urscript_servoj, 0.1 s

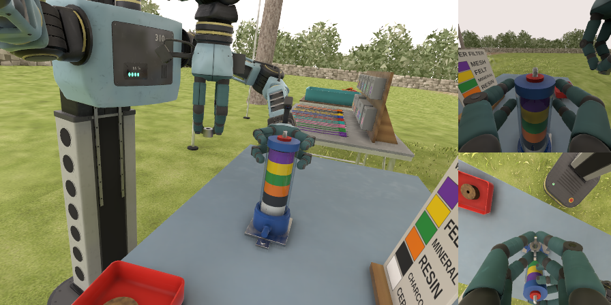R joints 106 43 -91 111 -76 95 120, 423 -133 207, 0 0 -100, -61 79 0, 0, tips 18 -5 131, 19 9 131, -19 7 131, -19 -7 131. L joints 72 42 -98 98 -133 -19 -66, 532 -42 163, 37 -93 0, -93 -37 0, 60, tips 19 39 131, 19 -37 131, -19 -38 131, -19 38 131. Torso joints 628. Base. Camera 699 -519 320, -48 81 -32, 84 53 9
servoj([1.8473, 0.7581, -1.5914, 1.9393, -1.3285, 1.6514, 2.1024]) # right
rq_move(255) # right
set_thumb([0.018, -0.005, 0.131]) # right
set_index([0.019, 0.009, 0.131]) # right
set_middle([-0.019, 0.007, 0.131]) # right
set_ring([-0.019, -0.007, 0.131]) # right
servoj([1.2577, 0.7296, -1.7138, 1.7142, -2.3147, -0.3392, -1.1471]) # left
rq_move(119) # left
set_thumb([0.019, 0.039, 0.131]) # left
set_index([0.019, -0.037, 0.131]) # left
set_middle([-0.019, -0.038, 0.131]) # left
set_ring([-0.019, 0.038, 0.131]) # left
set_torso([0.628])
set_base([0.000, 0.000, 0.0000])

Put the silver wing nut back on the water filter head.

set_thumb([0.018, 0.010, 0.123]) # right
set_index([0.019, -0.015, 0.118]) # right
set_middle([-0.019, -0.015, 0.118]) # right
set_ring([-0.019, 0.015, 0.118]) # right
rq_move(97) # left
set_thumb([0.019, 0.042, 0.131]) # left
set_index([0.019, -0.042, 0.131]) # left
set_middle([-0.019, -0.043, 0.131]) # left
set_ring([-0.019, 0.043, 0.131]) # left
set_base([0.000, 0.000, -0.0006])
